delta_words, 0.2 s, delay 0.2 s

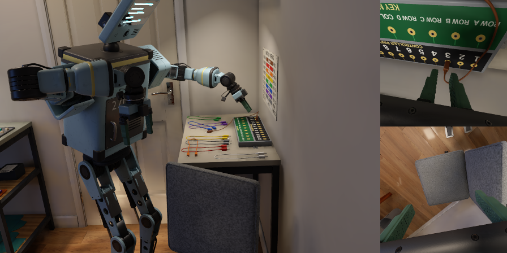R -202 391 1097, 0 100 0, 53 0 85, 110. L 302 540 1850, 53 82 -21, 27 7 96, 22. Base. Camera 637, -2 32 95, 100 6 0

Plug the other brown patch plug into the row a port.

R up 1 tipaway 0 L left 66 up 40 near 17 tipnear 8 ccw 7 tipleft 30 B500500500
